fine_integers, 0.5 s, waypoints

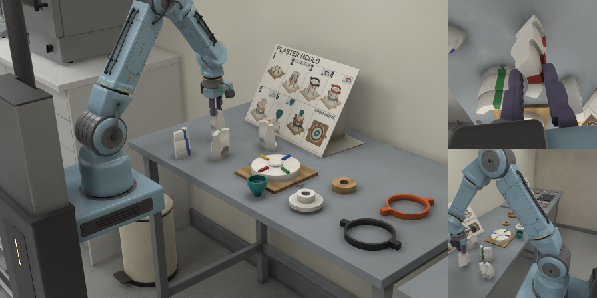R 510 67 968, -1 0 -100, 98 18 -1, 20. Base. Camera -694 -1514 1714, 56 72 -41, 78 -63 -4
51034,6735,96793,-20053,-24096,19,2046,0,0,0

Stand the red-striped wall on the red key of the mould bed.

50508,3741,104289,-26505,-16774,86,0,3,17,0
